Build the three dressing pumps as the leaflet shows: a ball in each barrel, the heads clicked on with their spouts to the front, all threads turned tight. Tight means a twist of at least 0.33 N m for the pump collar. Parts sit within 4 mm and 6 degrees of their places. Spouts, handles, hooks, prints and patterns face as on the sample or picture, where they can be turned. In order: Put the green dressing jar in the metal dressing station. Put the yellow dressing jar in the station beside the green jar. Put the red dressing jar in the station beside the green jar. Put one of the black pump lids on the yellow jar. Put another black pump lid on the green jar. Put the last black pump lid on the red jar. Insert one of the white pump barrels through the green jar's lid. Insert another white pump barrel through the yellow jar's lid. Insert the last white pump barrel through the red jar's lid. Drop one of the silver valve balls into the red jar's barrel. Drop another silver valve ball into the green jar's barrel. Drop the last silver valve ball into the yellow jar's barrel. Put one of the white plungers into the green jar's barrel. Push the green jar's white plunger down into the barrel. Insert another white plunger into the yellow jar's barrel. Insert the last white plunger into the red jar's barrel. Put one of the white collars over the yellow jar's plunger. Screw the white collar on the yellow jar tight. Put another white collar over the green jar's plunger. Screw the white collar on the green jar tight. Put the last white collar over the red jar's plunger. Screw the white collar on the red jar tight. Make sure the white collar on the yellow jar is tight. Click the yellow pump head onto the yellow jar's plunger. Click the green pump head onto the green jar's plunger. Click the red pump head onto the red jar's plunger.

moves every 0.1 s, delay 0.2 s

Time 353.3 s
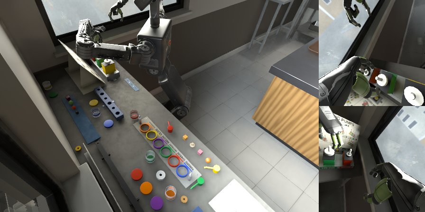C547 R413664637500600499400500499059t515510624i524584625m506584625r490540566l478540559e493640685 L387683578497600500498500400059t515490624i524416626m507416625r490460566l478461559e402635480

R484506462500467500500 L495472454501478499500e525487463
R484507463499466500500 L496474454501478499500
R484507464499466500500e463498487 L496476454500477499500
R483507464500466500500 L495478453500477500500
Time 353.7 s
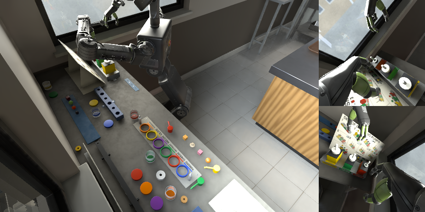C547 R405667621501600500413501451059t515510624i524584625m506584625r490540566l478540559e480638682 L384669560498600501531501405059t515490624i524416626m507416625r490460566l479461559e412627463

R483506463500466501500 L495481451500478500500
R484507463499467500500 L495485449499478499500
R484507463500467500500 L495488449499478499500e524505476
R484507464500466501500 L495491449499478500500e524508477
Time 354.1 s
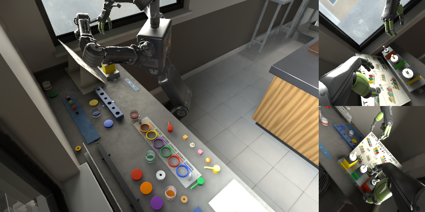C547 R397670605501600500449501414059t515510624i524584625m506584625r490540566l478540559e462638675 L381660539498600501562502421059t515490624i524416626m507416625r490460566l479461559e423627449

R484506464500466501500 L496492449499478500500e522511480
R485509467500467500500 L496493450499478500500e519513482
R488517473500467500500 L495493451499479500500e517512485
R492523482499470500500 L495493456499481500500
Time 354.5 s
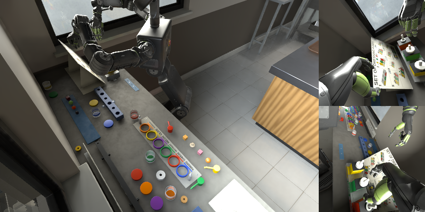C547 R390674589501600501497501400059t515510624i524584625m506584625r490540566l478540559e442642659 L379656516499600501585501447059t515490624i524416626m507416625r490460566l479461559e434631438

R497524492499477500500 L497495467499485500500
R500518499500485501500 L499496480499490501500
R502509502 L501497493
L502498500
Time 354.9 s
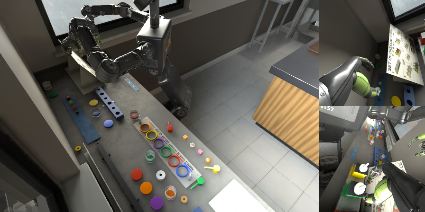C547 R385683579501600500540500408059t515510624i524584625m506584625r490540566l478540559e430648644 L376654496499600501596501473059t515490624i524416626m507416625r490460566l479461559e441636432

R502499502500500500500
R501499501
hold
hold
